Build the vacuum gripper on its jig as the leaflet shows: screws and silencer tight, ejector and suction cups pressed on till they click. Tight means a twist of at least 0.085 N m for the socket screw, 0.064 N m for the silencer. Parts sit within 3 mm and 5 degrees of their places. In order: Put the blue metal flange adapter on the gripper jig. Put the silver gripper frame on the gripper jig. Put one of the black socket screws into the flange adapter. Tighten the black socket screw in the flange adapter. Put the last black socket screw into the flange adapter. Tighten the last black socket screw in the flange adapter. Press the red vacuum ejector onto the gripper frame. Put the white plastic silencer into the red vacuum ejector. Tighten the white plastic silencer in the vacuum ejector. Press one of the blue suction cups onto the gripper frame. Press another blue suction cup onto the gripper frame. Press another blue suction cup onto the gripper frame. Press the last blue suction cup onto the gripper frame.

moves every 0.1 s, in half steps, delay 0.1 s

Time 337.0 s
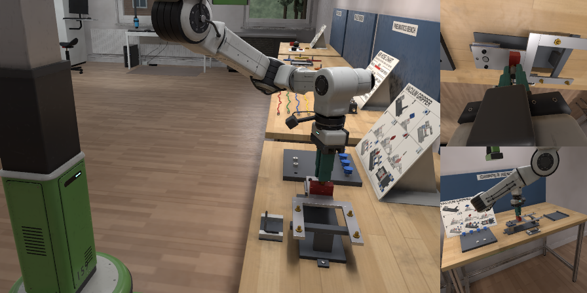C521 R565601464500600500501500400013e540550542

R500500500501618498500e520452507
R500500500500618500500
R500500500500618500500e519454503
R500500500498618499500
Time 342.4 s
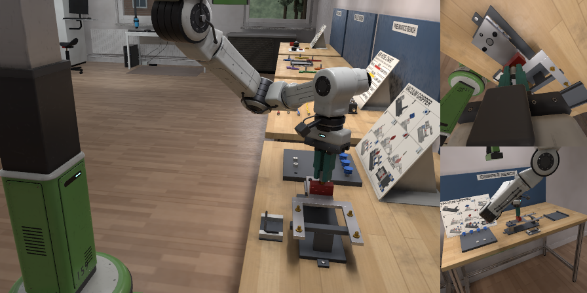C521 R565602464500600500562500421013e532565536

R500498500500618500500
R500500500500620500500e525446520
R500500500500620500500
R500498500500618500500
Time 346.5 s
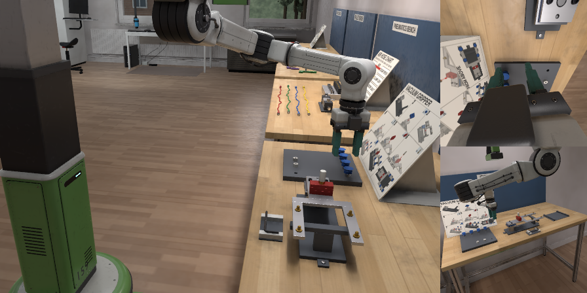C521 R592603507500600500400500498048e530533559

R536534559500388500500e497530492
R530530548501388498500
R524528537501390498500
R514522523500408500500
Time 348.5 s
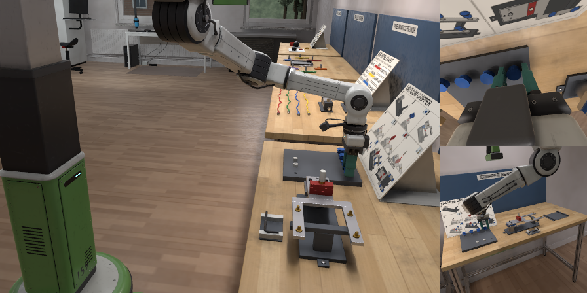C521 R603625523500600500483500401031e528549554

hold
hold
hold
R498486499
R498472499
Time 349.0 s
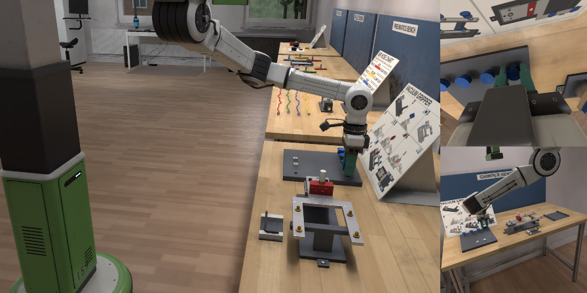C521 R603624523500600500483500401028e528549554

R495460488
R492456469
R485460444e511482502
R478468419
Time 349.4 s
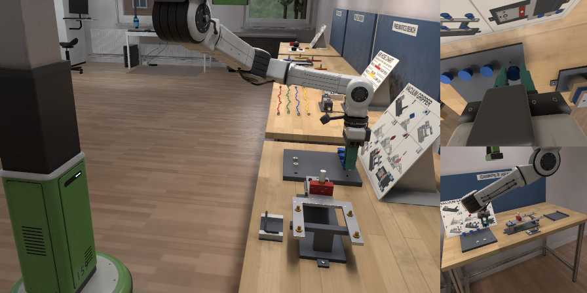C521 R602617520500600500483500401028e528546555

R472472398
R470474389
R470474386e536500471
R468476387e542498465
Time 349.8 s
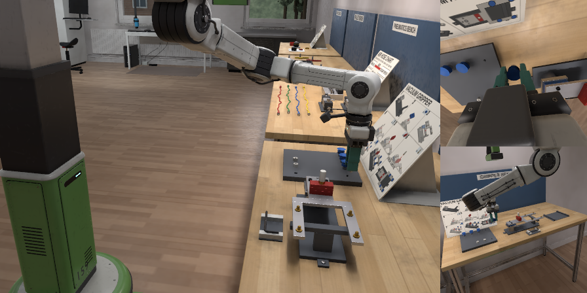C521 R596611500500600500483500401028e532546552

R468478384e545504457
R468480384e548508449
R468480384e549508441
R470480386e549506434
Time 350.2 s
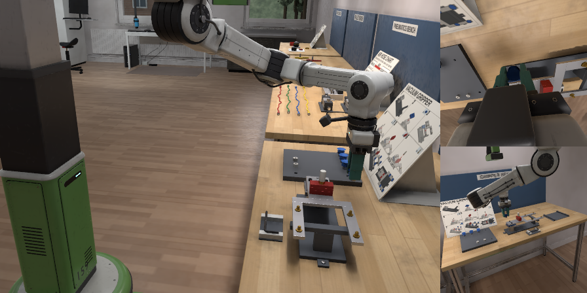C521 R589606475500600500483500401028e542546543

R468484384e550506427
R468486384e550506422
R468488384e547506413
R468490384e542506409
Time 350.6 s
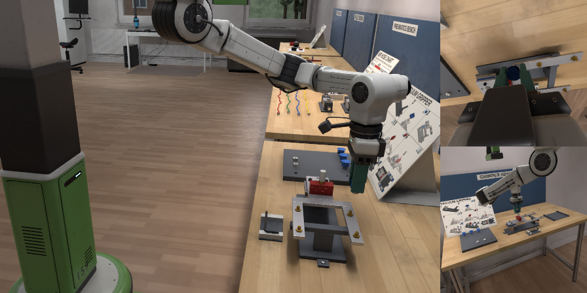C521 R583603454500600500483500401028e552547528

R470494391e535504411
R472500404
R478506422
R483512437
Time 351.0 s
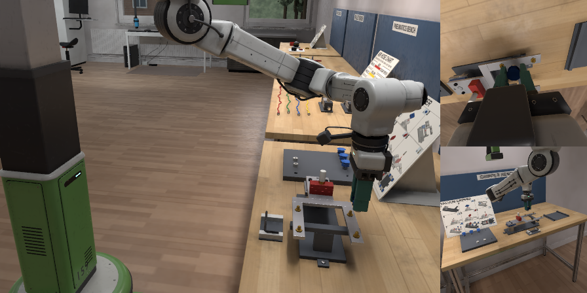C521 R575601427500600500483500401028e560548508

R490516460
R494518479
R497510492
hold
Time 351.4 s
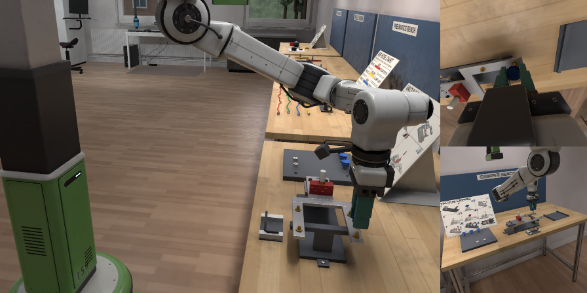C521 R572604418500600500483500401028e561550500

hold
R500500500
hold
R500502500
R500504500
R500506500
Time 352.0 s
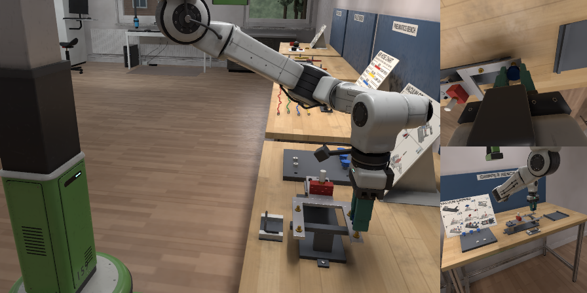C521 R572605417500600500483500401028e560551499

R500506500
R500508500
R500508500
hold
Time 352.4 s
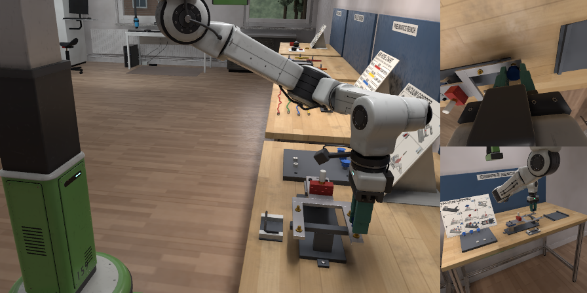C521 R572606417500600500483500401028e560552499

hold
hold
R500504500
R500508500
R500510500
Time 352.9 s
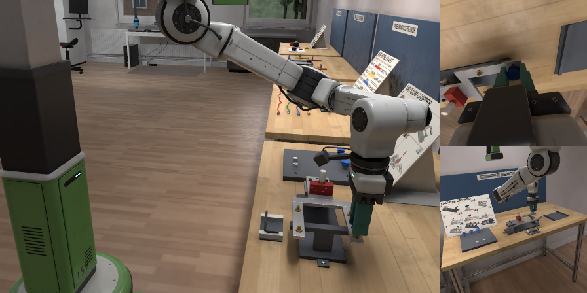C521 R572607417500600500483500401028e560552499

R499510502
R499514502e501498498
R500514500e501500498
R500514500
